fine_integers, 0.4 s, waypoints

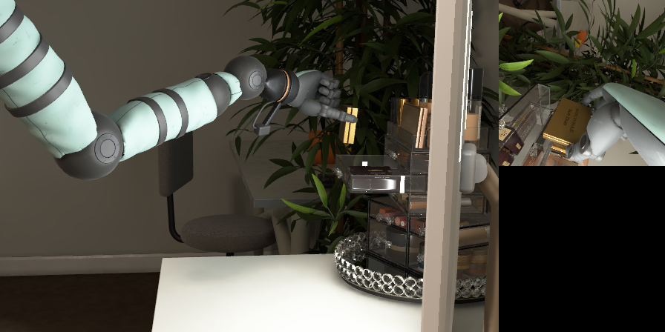R 615 454 1032, 93 -11 -34, 15 98 10, 44, tips 15 7 124, 24 87 126, 5 45 63, -12 43 56, -28 41 51. Camera 318 -770 1144, 9 98 -17, 100 -9 0
61530,45421,103213,2150,19068,-10,4412,1464,663,12443,2411,8671,12563,500,4478,6303,-1177,4282,5576,-2783,4058,5110

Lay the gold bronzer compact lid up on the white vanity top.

55946,45426,103380,2760,19440,102,2889,1781,3432,12133,2215,6007,12166,500,4487,6305,-1169,4291,5578,-2764,4069,5112
